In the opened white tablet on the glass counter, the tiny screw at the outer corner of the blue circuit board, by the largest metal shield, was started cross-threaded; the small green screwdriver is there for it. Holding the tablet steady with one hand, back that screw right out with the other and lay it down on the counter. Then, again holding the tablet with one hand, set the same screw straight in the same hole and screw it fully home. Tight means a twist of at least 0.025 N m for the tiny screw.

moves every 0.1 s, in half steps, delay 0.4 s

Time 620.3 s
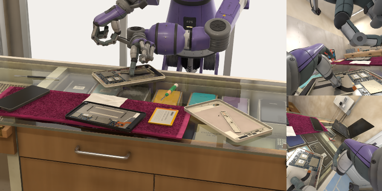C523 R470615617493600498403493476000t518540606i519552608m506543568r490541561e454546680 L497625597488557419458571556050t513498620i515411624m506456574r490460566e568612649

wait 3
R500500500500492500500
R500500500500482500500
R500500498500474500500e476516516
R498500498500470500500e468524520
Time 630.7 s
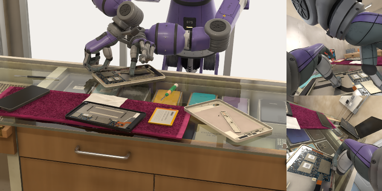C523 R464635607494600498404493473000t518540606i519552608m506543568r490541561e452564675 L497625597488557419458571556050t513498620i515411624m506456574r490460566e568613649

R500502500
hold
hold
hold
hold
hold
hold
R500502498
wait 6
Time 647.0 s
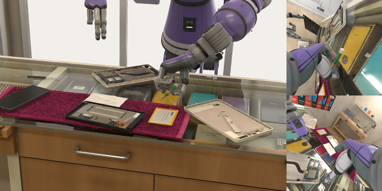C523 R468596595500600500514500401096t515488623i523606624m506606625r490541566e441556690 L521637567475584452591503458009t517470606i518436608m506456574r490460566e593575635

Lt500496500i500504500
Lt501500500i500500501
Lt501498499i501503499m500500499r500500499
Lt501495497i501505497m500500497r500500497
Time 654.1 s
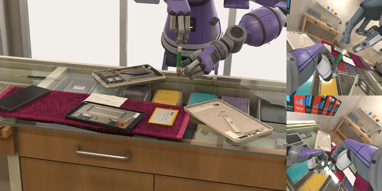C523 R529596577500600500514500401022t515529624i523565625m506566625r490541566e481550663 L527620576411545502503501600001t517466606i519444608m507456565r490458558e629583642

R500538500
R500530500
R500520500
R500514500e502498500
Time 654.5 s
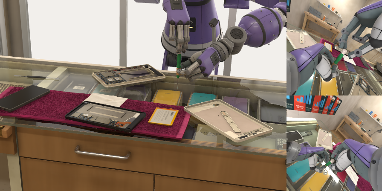C523 R529603577500600500514500401022t515529624i523565625m506566625r490541566e480553662 L527622576411545503503499600001t517466606i519444608m507456565r490458558e629583642

hold
R500502500
hold
hold
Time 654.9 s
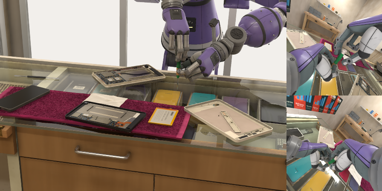C523 R529609577500600500514500401022t515529624i523565625m506566625r490541566e479556661 L527622576411545503503499600001t517466606i519444608m507456565r490458558e629583642

Rt500504500i500496500m500495500
hold
Rt500504500i500496500m500495500
Rt500504500i500496500m500495500
Rt500504500i500496500m500495500
Ri500496500m500495500
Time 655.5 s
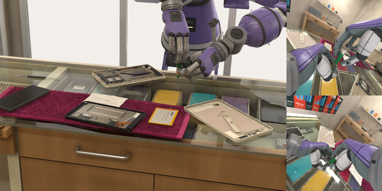C523 R528610577500600500514500401021t515529624i523565625m506565625r490541566e479555662 L527622576411545503503500600001t517466606i519444608m507456565r490458558e629583642

Rt500504500i500495500m500495500
Rt499500500i500499500m500499500
Rt500504498i500499499m500498498
Rt501508498i499498499m500497498r500500497 L500500500502500500500
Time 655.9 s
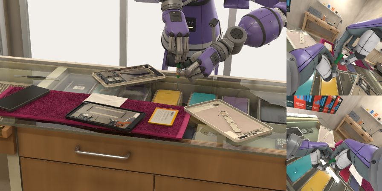C523 R528610577500600500514500401010t515534624i523560625m506558626r490541566e479555662 L527622576411545503503500600001t517466606i519444608m507456565r490458558e629583642

hold
Ri499496499m499496498r500500497
Rr500500497
hold
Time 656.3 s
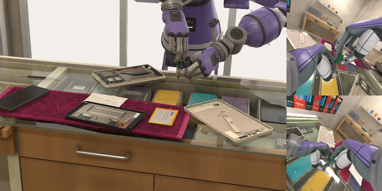C523 R528610577500600500514500401008t515535624i524558625m506556626r490541566e479555662 L527622576411545503503500600001t517466607i519444608m507456565r490458558e629583642

Rr500500497
hold
Rm500496499r500501498
hold
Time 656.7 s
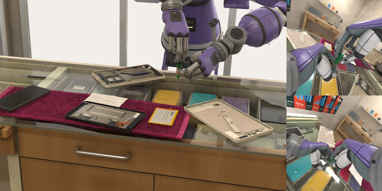C523 R528610577500600500514500401006t515537624i523558626m506556625r490541562e479555662 L527622576411545503503499600001t517466606i519444608m507456565r490458558e629582642

hold
Rr500501499 Lt500499499i500502499
Lt501500500i500501500
Lt500501500i500499500
Lt500502500i500498500
Lt500503500i500497500
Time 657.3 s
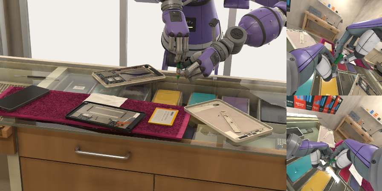C523 R528610577500600500514500401006t515536624i523558625m506556625r490542558e479555662 L527622576411545503503499600001t517466606i519444608m507456565r490458558e629582642

Lt500504500i500497500
Lt500508501i499491499m500501504r500501503
Lt499512500i498486499m500500506r500501505
Rt499506498m500498499 Lt498513502i497482500m500500506r500501506
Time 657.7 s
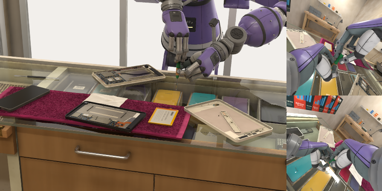C523 R528610577500600500514500401005t516536624i523558625m506555625r490542558e479555662 L527622576411545503503499600003t517467607i519443608m507456565r490458558e629582642

Lt497514509i497482509m500500505r500501505
Lt498514515i498485516m500500504
Lt500511514r500500502
Lt501506507r500500501
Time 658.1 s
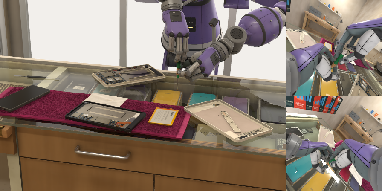C523 R528610577500600500514500401005t516536625i523558625m506555625r490542558e479555662 L527622576411545503503499600015t517475607i518434608m507457568r490459560e629582642

Lt501502502i501498502
Li500498501
Lt500502500
hold
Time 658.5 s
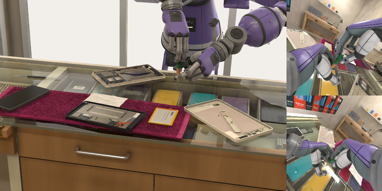C523 R528610577500600500514500401005t515536624i523558625m506555625r490542558e479555662 L527622576411545503503499600043t514493621i515412622m507457574r490460565e629582642

L502500500
hold
hold
L504500500
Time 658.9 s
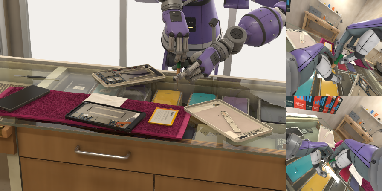C523 R528610577500600500514500401005t515536624i523558625m506555625r490542558e479555662 L527622576411545503503499600046t515495623i515410624m507456574r490460566e629582642

L510500500
L520500500
L532500500
L544500497
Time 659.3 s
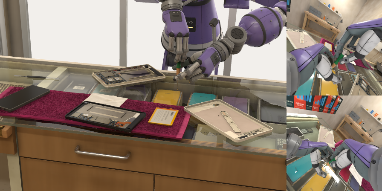C523 R528610577500600500514500401005t515536624i523558625m506555625r490542558e479555662 L527622576411545503503499600048t515496623i515410624m507456574r490460566e629582642

L552502497
L552500497
L548500499
L536500499
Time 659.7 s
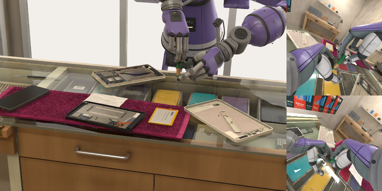C523 R528610577500600500514500401005t515536624i523558625m506555625r490542558e479555662 L531622576411545503503499600048t515496623i515410624m507456574r490460566e632581643

L522500500
hold
hold
hold
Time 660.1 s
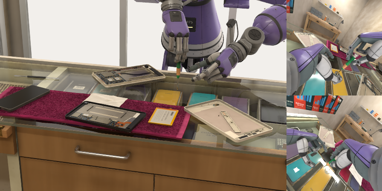C523 R528610577500600500514500401005t515536624i523558625m506555625r490542558e479555662 L542622576411545503503499600048t515496623i515410624m507456574r490460566e638578646

hold
hold
hold
R500502500t499505498m500499499
R498504500t498504499i500497499
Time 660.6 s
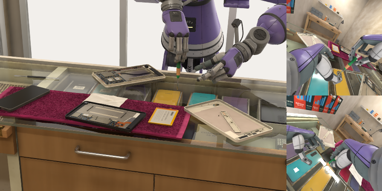C523 R528610577500600500514500401005t515536624i523558625m506555625r490542558e479555662 L544622576411545503503499600048t515496623i515410624m507456574r490460566e639577647

R498510500496500500500t499503499r500499501
R500516500r500499502
R500522502496500502500
R500524502494500504500i499498499r500500502
R500524500t502502499
R500524502496500502500r500500502
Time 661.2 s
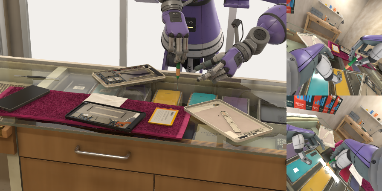C523 R528611577500600498514498401006t514536624i524557625m506556625r490542558e479555662 L544622576411545503503499600048t515496623i515410624m507456574r490460566e639577647

R500524502494500502500m500500501
R500522502494500504500i500498500m500499500
R502522500494500504500
R502522500
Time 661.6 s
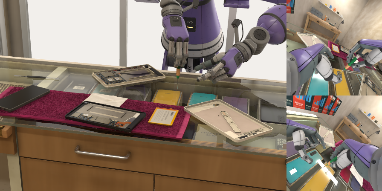C523 R528615577498600495514495401005t513536624i524558625m506555625r490542560e478556662 L544622576411545503503499600048t515496623i515410624m507456574r490460566e639577647

R502522502496500502500
R500518500494500502500
R500512500
hold
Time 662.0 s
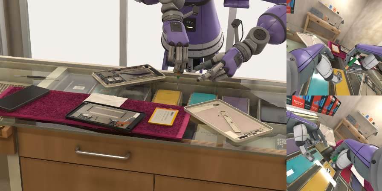C523 R528619577496599491514491401005t514536624i524558625m506554625r490541562e477557661 L544622576411545503503499600048t515496623i515410624m507456574r490460566e639577647

Rr500499501
hold
Rt502503500
Rt502506499i499496499m500498499r500501498
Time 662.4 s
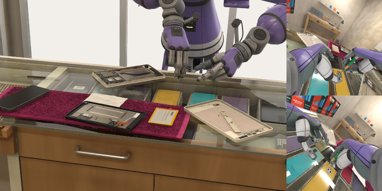C523 R529622577495599487515488402004t514536624i524557625m506554625r490541562e477559661 L544622576411545503503499600048t515496623i515410624m507456574r490460566e639577647

Rt502507498i499496498r500500497
Rt502508498i499495498m500497499r500500497
Rr500501497
Rr500501497
hold
Rr500501498
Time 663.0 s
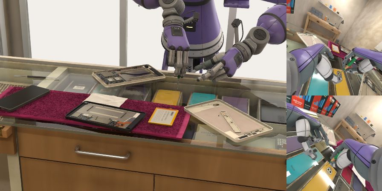C523 R529622578495599487515488402003t515537624i523557625m506553624r490541560e477559661 L544622576411545503503499600048t515496623i515410624m507456574r490460566e639577647

hold
Rt502505499i499496499
Rt501502500i500499500
Rt500499500i500501500m500501500r500499501
Rt500499500i500501500m500502500
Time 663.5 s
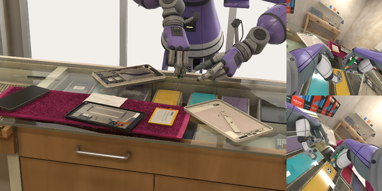C523 R529622578495599487515488402002t515538624i524557625m506551624r490543556e477558661 L544622576411545503503499600048t515496623i515410624m507456574r490460566e639577647

Rt500498500i500502500m500503500
Rt500498500i500503500m500503500
Rt500498499
Rt500498500i500501500m500502501
Rm500505501r500499504
Rr500499505
Rt501500500m500504501r500499506
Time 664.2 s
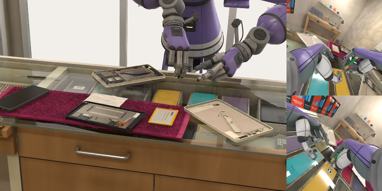C523 R529622577495599487515488402007t514535624i524559625m506554624r490542557e477559661 L544622576411545503503499600048t515496623i515410624m507456574r490460566e639577647

R496504500502500496500t501500500r500499505
R494504498502500490500
R494506498504498486500m500501500r500500502e484508504
R496504498504498486500r500500501
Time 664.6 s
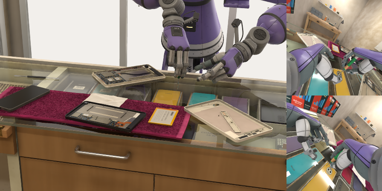C523 R529622577495599487515488402012t514533624i524560625m506559625r490541561e477559661 L544622576411545503503499600048t515496623i515410624m507456574r490460566e639577647

Rr500500501
hold
hold
Rt500504500i500495500m500495500
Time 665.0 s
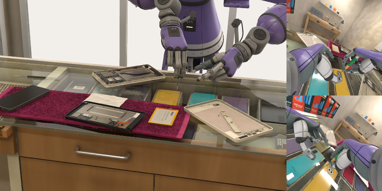C523 R528622577502599489515488402012t515533624i524560625m506560625r490540565e475559662 L544622576411545503503499600048t515496623i515410624m507456574r490460566e639577647

hold
R498506500t500504500i500495500
Rt500499500i500494500m500495500
Ri500499500m500495500
hold
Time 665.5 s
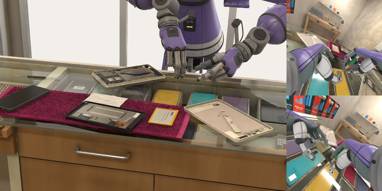C523 R528622577504599489515488402009t515534624i524558626m506559625r490540566e474560662 L544622576411545503503499600048t515496623i515410624m507456574r490460566e639577647

Rt500505499i499496499m500500499
Rt501509498i499494498m500499498r500500498
Rr500500497
Rt501508498m500497498
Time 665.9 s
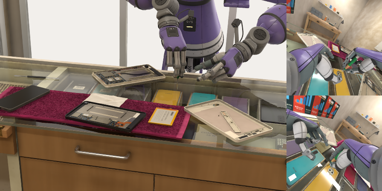C523 R528622577504599489515488402005t515534624i524555626m506553626r490540566e474560662 L544622576411545503503499600048t515496623i515410624m507456574r490460566e639577647

Rm500497499r500500497
Rr500500497
hold
Rr500500497
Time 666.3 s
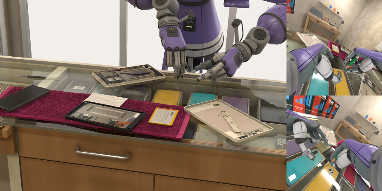C523 R528622577504599489515488402003t515536624i524554626m506553625r490540564e474560662 L544622576411545503503499600048t515496623i515410624m507456574r490460566e639577647

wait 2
R498502500i498495498m500498499r500501499
R500496500
R500490500
R498482500t501506498r500501499
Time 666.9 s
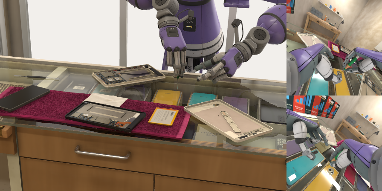C523 R528622577504599489515488402003t515536624i524554626m506553625r490540559e474560662 L544622576411545503503499600048t515496623i515410624m507456574r490460566e639577647

R488472504500492498500t501505499i499495499m500499500r500501500
R476464510500484498500r500501501 L500498500498500498500
R454462521500474500500m500499499 L494490502494498492500
R434466531500468500500e429496543 L484482504490494486500
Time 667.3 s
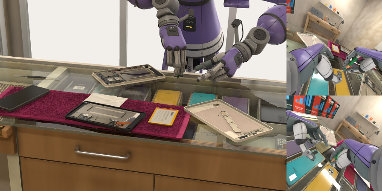C523 R528621577504599489515489402003t515536624i524554626m506553625r490541558e474560662 L544622576411545503503499600048t515496623i515410624m507456574r490460566e639577647

R423474537500466500500t501507498i499495498e427508543 L470478508486490480500
R419482537500464500500e427522547 L458476513484488476500e480490488
R419488537502464500500t501508498i499495498r500500499e435530545 L452476513482488472500e472486484
R417492537502464500500m500498499e441536543 L448482513480488470500e460486479
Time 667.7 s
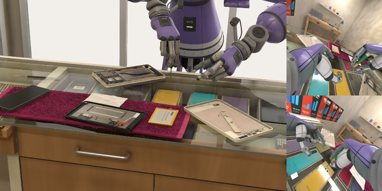C523 R521614580506599490528489405003t515536625i524554626m506553625r490542559e467558666 L544620576412548501502501600048t515496623i515410624m507456574r490460566e639577647

R417496537502464500500e451536541 L448488515480488472500e454488477
R417498537502464500500t501508497i498494498m500497499e459534537 L448486515480488472500e448482477
R419502537502464500500e466532532 L448488515480488472500e440480477
R417504539500464500500e474528526 L446490515480488472500e428478475
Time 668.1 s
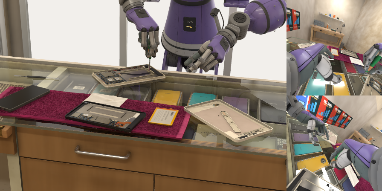C523 R505610588508599492551489415002t515536625i524554626m506554625r490542559e452561675 L536616578423563487495514599048t515496623i515410624m507456574r490460566e636575645

R419508537502464500500e480524518 L446494513480488472500e424480481
R417512537502464500500e486522514 L446496515480488470500e416482483
R419520537502464500500e492522508 L446498515480488470500e408486485
R427526535502466500500e498520502 L446498515480486472500e406488489
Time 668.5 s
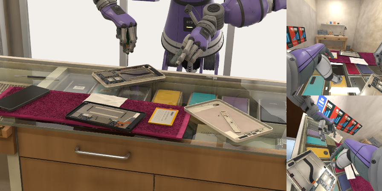C523 R488610596510599494571489431002t515536624i524553626m506553625r490542558e443568683 L525614580439574471491530595048t515496623i515410624m507456574r490460566e625572640

R444534525502470500500e504518494 L446500515480488472500e404492499
R464534517500478500500 L446502515480488472500e402490503
R484524506500488502500 L448506513480488472500e398494509
R496510502t500506499i499496499m500499500 L446508515480488472500
